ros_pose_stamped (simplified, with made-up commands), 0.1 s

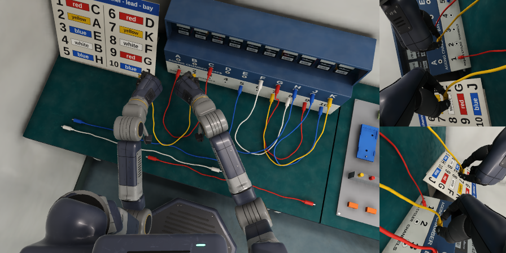R 590 128 127, 83 -1 -56, 3 100 3, 1, tips 14 35 125, 16 57 127, 6 45 63, -10 43 56, -22 42 51. L 531 278 151, 56 61 -56, -76 65 -3, 1, tips 15 -35 124, 16 -57 126, 6 -45 63, -10 -43 56, -22 -42 51. Base. Camera 149 -10 1148, 27 9 -96, 29 -96 -1
right_pose: {position: {x: 0.5900, y: 0.1276, z: 0.1269}, orientation: {x: 0.021, y: 0.882, z: 0.008, w: 0.470}}
right_gripper: {position: 0.0008}
right_thumb: {thumb_x: 0.0138, thumb_y: 0.0354, thumb_z: 0.1248}
right_index: {index_x: 0.0157, index_y: 0.0573, index_z: 0.1265}
right_middle: {middle_x: 0.0065, middle_y: 0.0451, middle_z: 0.0629}
right_ring: {ring_x: -0.0102, ring_y: 0.0429, ring_z: 0.0559}
right_little: {little_x: -0.0219, little_y: 0.0419, little_z: 0.0511}
left_pose: {position: {x: 0.5310, y: 0.2780, z: 0.1511}, orientation: {x: -0.374, y: 0.800, z: 0.182, w: 0.432}}
left_gripper: {position: 0.0010}
left_thumb: {thumb_x: 0.0146, thumb_y: -0.0348, thumb_z: 0.1243}
left_index: {index_x: 0.0158, index_y: -0.0568, index_z: 0.1263}
left_middle: {middle_x: 0.0063, middle_y: -0.0449, middle_z: 0.0628}
left_ring: {ring_x: -0.0099, ring_y: -0.0427, ring_z: 0.0560}
left_little: {little_x: -0.0219, little_y: -0.0421, little_z: 0.0511}
base: {forward: 0.0000, left: 0.0000, turn_left: 0.000}

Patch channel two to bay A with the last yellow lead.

right_pose: {position: {x: 0.5980, y: 0.1325, z: 0.1132}, orientation: {x: 0.007, y: 0.883, z: 0.016, w: 0.469}}
right_gripper: {position: 0.0000}
right_thumb: {thumb_x: 0.0159, thumb_y: 0.0459, thumb_z: 0.1213}
right_index: {index_x: 0.0177, index_y: 0.0469, index_z: 0.1230}
right_middle: {middle_x: 0.0065, middle_y: 0.0453, middle_z: 0.0635}
right_ring: {ring_x: -0.0106, ring_y: 0.0424, ring_z: 0.0562}
right_little: {little_x: -0.0213, little_y: 0.0411, little_z: 0.0519}
left_pose: {position: {x: 0.5417, y: 0.2749, z: 0.1503}, orientation: {x: -0.307, y: 0.829, z: 0.145, w: 0.445}}
left_gripper: {position: 0.0000}
left_thumb: {thumb_x: 0.0167, thumb_y: -0.0518, thumb_z: 0.1183}
left_index: {index_x: 0.0187, index_y: -0.0393, index_z: 0.1195}
left_middle: {middle_x: 0.0062, middle_y: -0.0450, middle_z: 0.0627}
left_ring: {ring_x: -0.0101, ring_y: -0.0422, ring_z: 0.0564}
left_little: {little_x: -0.0216, little_y: -0.0421, little_z: 0.0511}
